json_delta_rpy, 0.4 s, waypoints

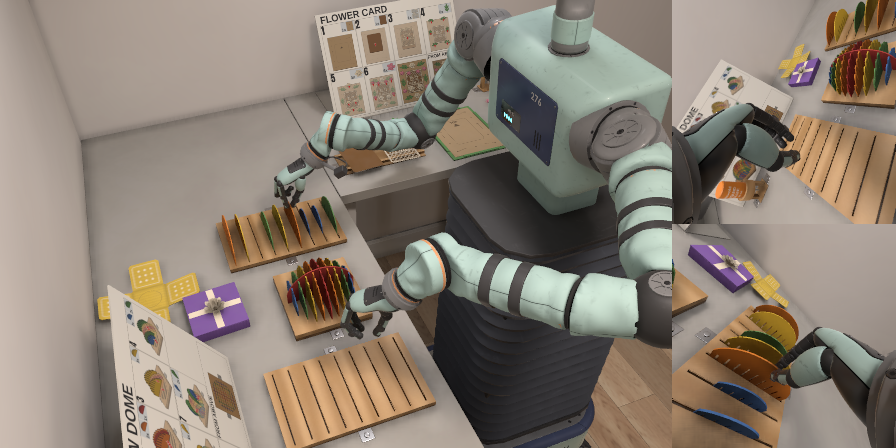R 493 -242 77, 10 -1 -99, 99 -12 10, 0, tips 12 33 105, 14 45 106, 5 37 62. L 486 227 170, 0 0 -100, -88 48 0, 13, tips 13 -26 104, 18 -52 105, 3 -52 105. Base. Camera 721 828 972, -22 -72 -66, -94 33 -4

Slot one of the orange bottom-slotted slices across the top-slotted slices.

{"right": {"position": {"x": 0.9, "y": 0.1, "z": 41.3}, "thumb": {"thumb_x": 1.0, "thumb_y": 7.3, "thumb_z": -2.6}, "index": {"index_x": 1.3, "index_y": -8.8, "index_z": -3.3}, "middle": {"middle_x": 0.0, "middle_y": 0.0, "middle_z": -3.0}}, "left": {"position": {"x": 0.0, "y": 0.1, "z": 0.0}, "rotation": {"roll": 0.0, "pitch": 0.2, "yaw": 0.2}, "thumb": {"thumb_x": 0.0, "thumb_y": 0.0, "thumb_z": 0.5}, "index": {"index_x": 0.0, "index_y": 0.3, "index_z": -0.6}, "middle": {"middle_x": 0.0, "middle_y": 0.8, "middle_z": 0.0}}, "base": {"forward": -0.4, "left": 0.1, "turn_left": 0.0}}
